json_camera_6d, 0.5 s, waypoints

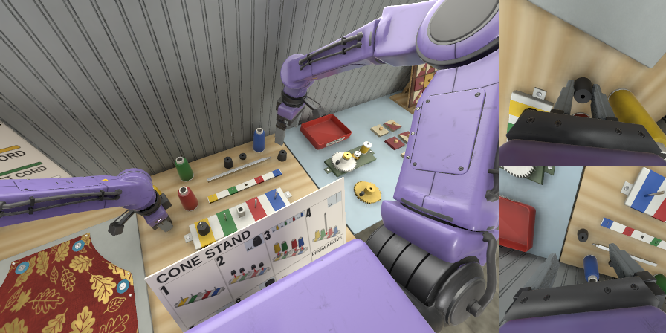R 127 -119 694, 0 59 81, -57 66 -48, 94. L -265 172 633, 0 59 81, -64 -62 45, 34. Base. Head -25 54. Camera 635, 0 -59 -81
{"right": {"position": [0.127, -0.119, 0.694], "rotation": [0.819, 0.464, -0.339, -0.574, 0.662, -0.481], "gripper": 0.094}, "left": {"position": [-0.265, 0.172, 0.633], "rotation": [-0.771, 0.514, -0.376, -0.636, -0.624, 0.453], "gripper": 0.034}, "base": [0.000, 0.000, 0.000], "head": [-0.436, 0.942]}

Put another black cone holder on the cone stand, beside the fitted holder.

{"right": {"position": [0.127, -0.119, 0.694], "rotation": [0.819, 0.464, -0.339, -0.574, 0.662, -0.481], "gripper": 0.094}, "left": {"position": [-0.201, 0.136, 0.587], "rotation": [-0.771, 0.515, -0.375, -0.637, -0.624, 0.452], "gripper": 0.000}, "base": [0.000, 0.000, 0.000], "head": [-0.435, 0.941]}
